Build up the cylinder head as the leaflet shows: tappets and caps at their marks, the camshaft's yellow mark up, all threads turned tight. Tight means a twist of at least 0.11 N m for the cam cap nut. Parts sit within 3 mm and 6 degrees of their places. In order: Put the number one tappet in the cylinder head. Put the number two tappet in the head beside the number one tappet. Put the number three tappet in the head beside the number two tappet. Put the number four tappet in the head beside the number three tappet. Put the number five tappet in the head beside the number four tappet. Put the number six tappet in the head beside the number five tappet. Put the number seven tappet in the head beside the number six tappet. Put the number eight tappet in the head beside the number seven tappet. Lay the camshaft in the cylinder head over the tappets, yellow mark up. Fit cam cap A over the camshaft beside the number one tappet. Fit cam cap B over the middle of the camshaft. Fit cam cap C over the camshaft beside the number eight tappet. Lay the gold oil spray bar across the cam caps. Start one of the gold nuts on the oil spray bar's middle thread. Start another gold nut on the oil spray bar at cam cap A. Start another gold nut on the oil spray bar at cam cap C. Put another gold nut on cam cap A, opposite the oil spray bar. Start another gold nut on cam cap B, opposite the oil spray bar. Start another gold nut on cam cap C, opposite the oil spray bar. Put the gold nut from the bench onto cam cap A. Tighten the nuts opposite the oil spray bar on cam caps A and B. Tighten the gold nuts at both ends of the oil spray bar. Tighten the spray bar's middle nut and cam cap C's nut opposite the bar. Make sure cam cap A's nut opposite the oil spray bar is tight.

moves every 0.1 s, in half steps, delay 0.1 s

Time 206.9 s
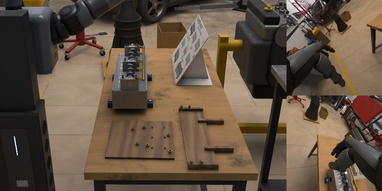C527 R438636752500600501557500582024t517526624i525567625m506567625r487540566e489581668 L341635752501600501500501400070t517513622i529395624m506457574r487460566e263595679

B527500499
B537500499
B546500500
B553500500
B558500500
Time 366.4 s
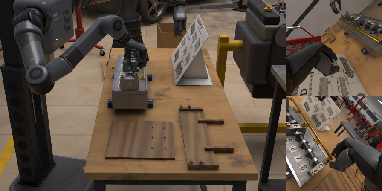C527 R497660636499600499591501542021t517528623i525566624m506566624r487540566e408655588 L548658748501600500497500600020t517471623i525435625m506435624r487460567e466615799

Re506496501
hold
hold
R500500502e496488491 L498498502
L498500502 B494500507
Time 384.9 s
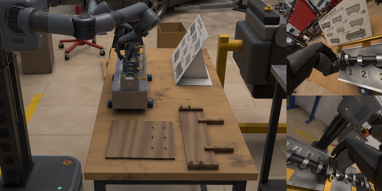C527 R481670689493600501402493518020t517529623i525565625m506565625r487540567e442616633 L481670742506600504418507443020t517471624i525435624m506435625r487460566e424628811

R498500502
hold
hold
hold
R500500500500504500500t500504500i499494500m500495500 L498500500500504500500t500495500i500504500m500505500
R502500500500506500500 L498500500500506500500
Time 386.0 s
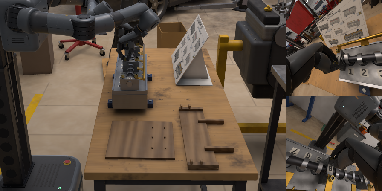C527 R481670690493600501404493526008t517534624i525559625m506558625r487540567e442617632 L481670742506600503414507449007t517465624i525440625m506442625r487460566e423627812

R498500500502536500500t501510497i499493498m500496498 L498500502500536500500
R498498498500568500500i499492497r500500497e476494435 L498500502500564500500t501490496m500504498r500500497
R496500499500596500500t502510496r500500497 L498500502498590500500t501486494i499507497m500506497r500500497
R496500499500608500500t502510497i499494498r500500497e444484397 L498500502498600500500t502483493i499508497m500508496r500500497e420444555
R498500498500608500500t502511496r500500497 L498498502498598500500t502479491i499510496m500510495r500500497
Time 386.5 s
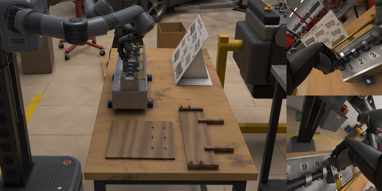C527 R481670690497600505443494582005t516535623i524557624m506556624r487541562e433615613 L480670742506600499401506513004t518462622i525441624m506442624r487460561e407618826

R498500498500604500500t502513496i499493498m500496498r500500497 L498498502498588500500t502477490i499512496m500512494r500500497
R496500501500596500500t502514495e440460435 L498498500498576498500t502476489
R496500501502584500500t502513496r500501497 L500498500498564498500r500499498
R498500500502570500500 L500498500500558500500t502478490
R498500500500560500500 L500498500500554500500t502479491i499511496r500499499
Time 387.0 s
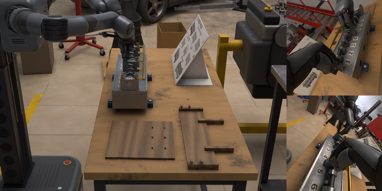C527 R481670690502600506524493597005t516535623i524557625m506556624r487541557e419606597 L480670743505600494432507573004t517461622i525441624m506442624r487459558e401609828

R498500500500552498500t503512496r500501499 L500498500500552500500t502481492i499510496m500512494r500499499
R496500501500548498500 L500498500500552500500t502482492m500511494r500499499
R496500503500550500500t503510497i500494498 L500498500500558500500t502483493i499509496m500510495r500499499
R496500503500554500500r500501500 L500498500500568500500t501483493r500499499
R496500503500558500500 L500498498500578500500
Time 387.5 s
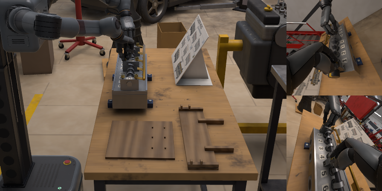C527 R481670690505600505567493574005t516535623i524557625m506557624r486543556e415605594 L481670743502600492480508598004t517462622i525441624m506442624r486458556e408612825

R497500505498568500500 L500498498500590500500t501482493
R497500505498580500500e531528522 L500498498500602500500t501481492m500510495e581530438
R499500504500594500500 L500498498500608500500
R499500504500602498500 L500498498502610500500
R499500504498608498500e576528582 L500498498502610500500t502480492i499509497e575510409
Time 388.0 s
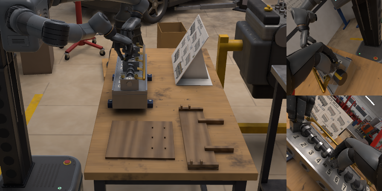C527 R481670690507600501599493515005t516535623i524557625m506557624r486543556e421612598 L481670743496600493559508580004t517462622i525441623m506442624r486457556e424619813

R499500504498604500500 L498498498502602500500e562494416
R499500504498564498500t504511497i499493498m500494498 L498498498502564500500
R498498502498522498500t502511497m500495498
R496498503498504500500 L496496501504504499500
R498498502t501509497
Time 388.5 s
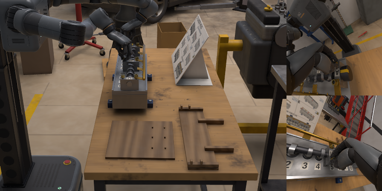C527 R481670690507600497590492457004t516536623i524557625m506557624r486543556e434617614 L481670742493600496594508534004t517462622i525441624m506443624r486457556e436620797

Rt502507498i500494498m500496498 L496498501t501481492
Rt501505499i500496499m500497499 Lt501486495i500506498m500507497
R498498500498498500500t500502500i500499500m500499500 L496498501502496500500t500495498i500502499m500502499
R498498500500494500500t500500499i500501500m500501500 L496498501502494500500t500501500i500499500m500499500
R498500500500492500500t500499500i500501500m500501500 L496498503502492500500t500501500i500499500m500498500
R498500500500492500500t500498500i500502500m500502500 L496498503502490500500t500501500i500498500m500497500
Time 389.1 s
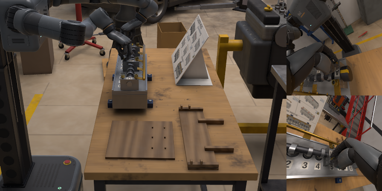C527 R481670690507600497591493459007t516535623i524558626m506558625r486543556e433617613 L481670742493600496593508536007t517465623i525440624m506442624r486457556e436620797

R500498500498484500500t500497500i500502500m500503500 L498498502500484500500t500501500i500497500m500497500
R500498500498470500500t500494500i501507499m500506499r500499502 L498498502500472500500t500502499i500497500m500496500
R500498500500442500500t501496500i501507499m500506499r500499505 L496498503502442500500i500499500e469490547
R497498496502414500500i500505500r500499505e438478429 L496500503502414502500
R495498495502402500500t501499500i500501500m500501500r500499505 L494498501500402502500t500502500m500498500r500501503
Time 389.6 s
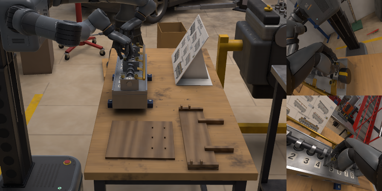C527 R481670691507600499599493493019t516530623i525565625m506565624r487542560e426614603 L481670743495600495575507566013t517467622i525437624m506437624r486457556e429619807

R497498496500404500500r500499505e442470445 L496498501500400500500t500503501i500499500r500502506e426476577
R502498498500414500500r500499504 L496500503500400498500i500498500r500503507
R502500498502424500500r500499503 L496502503500402498500t500502501i500498501r500501506
R502500498502434500500 L496502501498412500500t500501501r500500504
R503498495502442500500m500500501 L498500498498424500500m500499501r500500503e445462530
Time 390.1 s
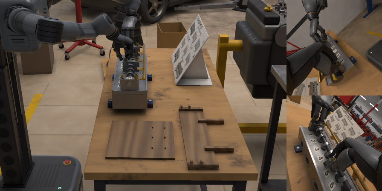C527 R480670690506600504574493567019t517529623i525566625m506565624r487540566e416606594 L480669743500600493493507600018t517471623i525435624m506436624r487460564e410611824

R503498495500450500500t500499501 L500500498500436500500r500500502
R504498497500454500500 L500500498500444500500
R502500500500456500500 L498500498500450498500
R500500500500456500500 L498500498500452498500
R500500500498452500500 L498500498500452500500
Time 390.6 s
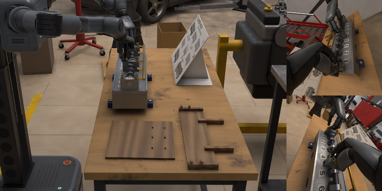C527 R481670690504600506536493593020t517528624i525566625m506565625r487540566e418603596 L480669743504600494442507581019t517471624i525435625m506435625r487460566e402606828

R500500500498444502500 L500500498500450500500
R502500500500432502500e539528533 L502500498500446500500
R502500500500422500500 L502500498500440500500
R502500500500410500500 L502500498500430500500
R502502500500402500500e560530575 L502500498500420498500
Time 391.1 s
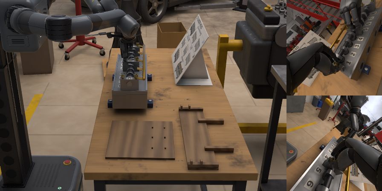C527 R481669689500600506476494597020t517528624i525566625m506565625r487540566e429611606 L480670742506600497409506541019t517471624i525435625m506435625r487460566e404611827

R502502502500398500500 L502500498500412498500
R502502502498396500500 L502502498500406500500e578542451
R502502502498396500500 L502502498502402502500
R504502501498404498500 L504502497502406502500
R502502500496440499500e519498561 L502500498502442500500e553524448
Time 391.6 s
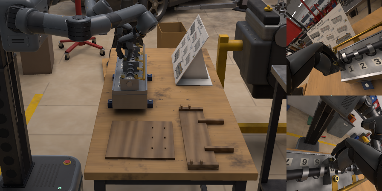C527 R481670690494600504407493536020t517528624i525566625m506565625r487540566e442616631 L480670742506600501409506458019t517471624i525435625m506435625r487460566e422623814

R500500500496478499500 L498498498502480500500
L496498501502496502500
hold
hold
L502502498
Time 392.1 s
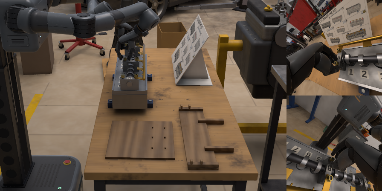C527 R481670690494600501402494519020t517528624i525566625m506565625r487540566e443615634 L480670742506600504418507443019t517471624i525435625m506435625r487460566e425624812

hold
R500500498
R500500498
hold
hold
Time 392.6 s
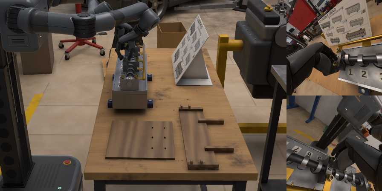C527 R482670690494600501402494519020t517528624i525566625m506565625r487540566e443615634 L480670742505600504418507443019t517471624i525435625m506435625r487460566e425624811

R500500500500502500500t500504500i500497500m500496500 L500500502500504500500t500496500i500503500m500504500
R500500500500506500500t500506500i499495500m500494500 L500500502500506500500t500494500i499505500m500506500
R500500500500506500500t500506500i499495500m500494500 L500500500500506500500i499505500m500506500
R500500500500506500500t500505500i499494500m500495500 L500500500500506500500t500499500i500501500m500501500
R500500498500508500500t500505499i500497500m500497499 L500500500500508500500t501492498i500504499m500504498r500500499
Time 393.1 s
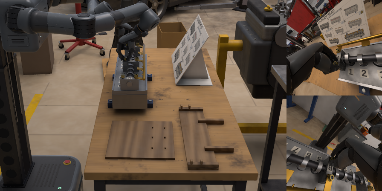C527 R482670690494600501403494523009t517534624i525560625m506559625r487540566e442615633 L481670742506600503416506447010t517466624i525439625m506440625r487460566e424623813

R500500498500512500500t501511496i500495498m500495497r500500498 L498500500500510500500t502486495i499507497m500506496r500500497
R500500500500522500500t501512496r500500497 L498500500500522500500t501491497i500505498m500504498
R498500500500536500500t501508497m500497498 L500498502500536498500i500505498r500500497
R496498499500566500500t501508498i500495498m500497499r500500497e476492435 L498498502498564498500t501489496i499507498m500504499r500500497e443468549
R496498499500596500500t502509497i499494498m500496499r500500497 L498500502498592500500t501484494i499509497m500506497r500500497
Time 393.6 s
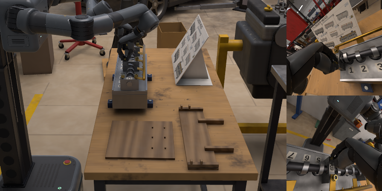C527 R482670689495600503415494553005t516536623i525559624m506557624r487540563e439615624 L481670742507600501403507475005t517464623i525441624m506443623r487460562e416620820

R496498499502610500500t502511497e446484395 L496500503500602500500t502482493m500507497r500500497
R496498501502610500500t502513496i499493498m500495498r500500497 L498500502500598500500t502480492i499509497m500509496r500500497
R496500501502606500500e434466416 L498500502498588500500t502479491i499511496m500511495
R496500501502598500500t502514495r500501497 L498498502496576501500r500499498
R496500501500582500500t502512496m500496498 L498500502498564500500t501480492
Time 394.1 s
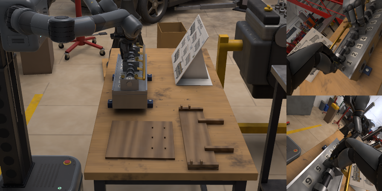C527 R481670689501600506498494600004t516537623i525559624m506556624r487541559e423608601 L480670742505600496418507557004t517462622i525441624m506442624r487459558e402608828

R498500502500570500500t502511497i500495499m500497499r500501498 L500500500500556500500t501482492i499510496r500499499
R498500502502560500500t502510497r500501499e475462487 L500500500500552500500t501482493m500510495r500499499
R498500502502552500500t502509497m500498499r500501499 L500500502500550500500t502483493i499509497r500499499
R498500502500546500500t502508497i500496498r500501499 L500498502500552500500r500499499
R499500504500546500500t502506498i500497498m500499499r500501500 L500500502500556500500t502483494
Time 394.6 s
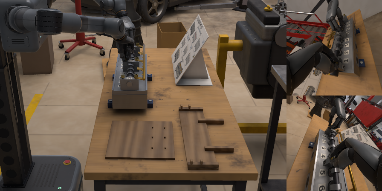C527 R481670689504600506551493586005t516536623i525559625m506556624r486542557e416600596 L481670743503600493456507589004t517462622i525441624m506442624r486458557e404607826

R499500504500552500500t502505499i500497499m500499500r500500501 L500498500500566500500
R499500504500558500500t503509498i500496499m500498500 L500498500500578500500t501484494i499509497m500509495e552526473
R499500504498568498500t503513496i499494498m500496498 L500498500500590500500t501485494i499508497
R499500504498580498500 L500498500500602500500
R501500506500592498500t502510497i500495499r500500499 L500498500500608500500t500486495i499507497m500508496e583534428
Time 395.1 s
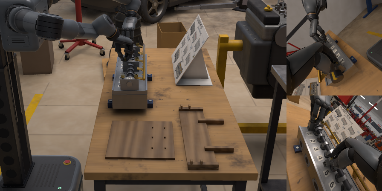C527 R481670690507600502590493542004t517537623i525558624m506557624r487542558e418607596 L481670743498600492531508595004t517463623i525442624m506442624r486457556e420615817

R501500506500604500500t502509497i500496499m500497499 L500498500500610500500
R503500505500610500500 L500498500502610500500t501484494e577512409
R503500505498604498500t502508497m500498499e572524589 L502498498502604500500
R501498504498566498500t503508498i500497499r500501500 L500498500502566500500
R500498502498524498500
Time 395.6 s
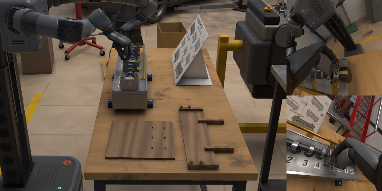C527 R481670690507600498591493459005t516536623i524558624m506557624r486543557e434614613 L481670742493600495593508535004t517463623i525442624m506442624r486457556e436619797

R500498502t501510497i500496498m500496498 Lm500509495
Rt501510497 L498498500502500500500
Rt501509497
Rt502510497 Lt502482493i499508497
Rt502508498i500496499m500496499 Lt501487495i500506498m500507496
R502498502498498500500t500503500i500499500m500499500 L498498502502496500500t500495499i500502500m500502499
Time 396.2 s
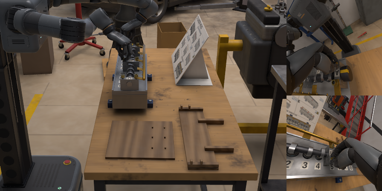C527 R481670690507600497590492457005t516537623i525559624m506557624r486543557e434614614 L481670742493600496594508533004t517463623i525442624m506443624r486457556e437619797

R502498502498494500500t500499500i500501500m500501500 L498498502502494500500t500501500i500499500m500499500
R502498502500492500500t500499500i500501500m500502500 L498498502502492500500t500501500i500499500m500498500
R502498502500492500500t500498500i500502500m500502500 L498498502500490500500t500501500i500498500m500498500
R502496500498484500500t500498500i500502500m500503500 L498498500500484500500t500502500i500497500m500497500
R500496500498472500500t500494500i500505500m500506500r500499501 L498498500500472500500t500503500i500496500m500496500
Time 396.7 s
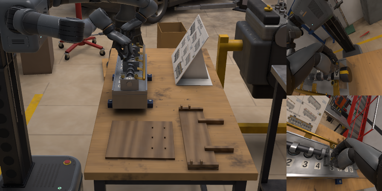C527 R481670690507600497593492465010t516534624i525561624m506560625r486543557e433613612 L481670742493600496591508542010t516466623i525439624m506440624r486457556e435619799

R498500498500442500500t501495499i500504500m500506499r500499505 L498498502500442500500t500503499i500498500e470490545
R497500496500412500500t501496500m500504500 L496498503502412500500t500503500r500500501
R497498495500402500500m500501500r500499505e435476432 L494498501502400500500i500499500m500498500r500501505
R497498496502404500500r500499505 L496498501500398498500
R499500496502414500500r500499504 L498500500500400498500t501501500i500498500r500501505
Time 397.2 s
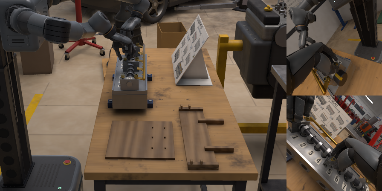C527 R481670690507600502592493538020t517529624i525565624m506565624r487541563e420608597 L481669743498600494536507593017t516470623i525436624m506436624r487458560e421614816

R503502495502424500500r500499503 L498502500498404500500m500499500r500501505
R504500497502434500500 L498500500498412500500m500499501r500501505
R504498497500444500500 L498500500500424500500e443462530
R504498497500450500500e504468511 L498500498500436498500t500501500
R502498498500454500500 L498500498500444498500
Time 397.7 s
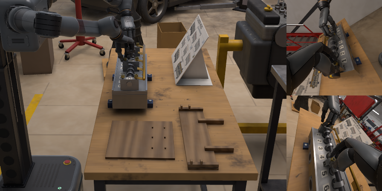C527 R481670689505600505555493583020t517529624i525565624m506565624r487540566e416601596 L481670743502600494462507592019t517471623i525435624m506435625r487459566e406606826

R502498500500458500500 L498500498500450500500
R500500500500458500500 L498500498500454500500
R500500498500452500500 L500500498500454500500
R500500500498444500500 L500500498500452498500
R502500500498434502500 L500500498500446498500
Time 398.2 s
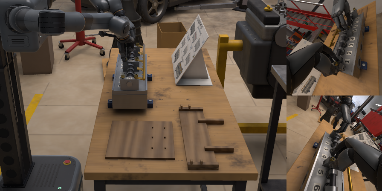C527 R481670689502600506514493599020t517529624i525565624m506565624r487540566e421603599 L480670742505600496425507566020t517472623i525435624m506435625r487459566e401606828

R502500500500422502500e547538541 L500500498500440500500
R502500502500408500500 L502500498500430500500
R502502502500400500500e563534577 L504500497500420500500
R502502502500396500500 L502500498500412500500
R504502501498396500500e557518600 L502500498500406500500
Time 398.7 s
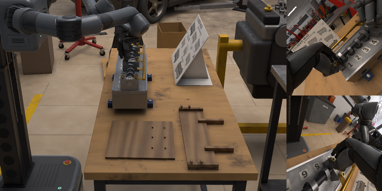C527 R481670690497600506434493575020t517529624i525565624m506565624r487540566e435613616 L480670742506600499400506503020t517472623i525435624m506435625r487459566e410614824

R502504502498396500500 L504502497502400500500e586540439
R502502502498402498500 L502502498502404500500
R502502500498438498500 L499500496504440499500
R500502498496478499500
hold
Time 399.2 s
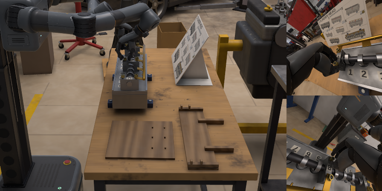C527 R482670690493600502402493518020t517529624i525565624m506565624r487540566e443614634 L481670742506600503418507443020t517472623i525435624m506435625r487459566e425622812

hold
R500500500500504500500t500503500i500498500m500498500 L500500502500502500500t500498501i500501501m500503500
R502500500500506500500t500505500i500496500m500496500 L502500502500506500500t500496501i500503501m500505500
R500500498500506500500t500505500m500495500 L502500500500508500500t500496500i500504500m500505500
R500500498500508500500t500505500i500496500m500495500 L500500500500508500500t500494500i499507500m500505500
